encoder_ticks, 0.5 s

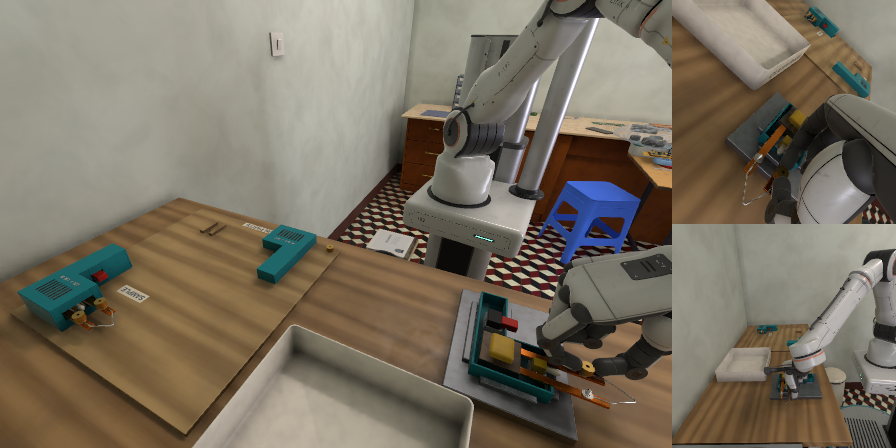R joints -47 31 95 -60 91 106, 511 299 43, 0 0 -100, 32 -95 0, 2, tips 25 49 154, 26 82 157, 9 63 98, -14 58 88, -31 58 79. Torso joints 479. Base. Camera 925 174 433, -71 -48 -51, -57 82 0
1512,2396,3134,1366,3082,3258,2,25,49,154,26,82,157,9,63,98,-14,58,88,-31,58,79,479,0,0,2048

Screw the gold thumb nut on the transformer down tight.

1512,2397,3133,1366,3082,3258,4,11,49,154,38,82,157,9,63,99,-14,58,89,-31,57,80,479,0,0,2048
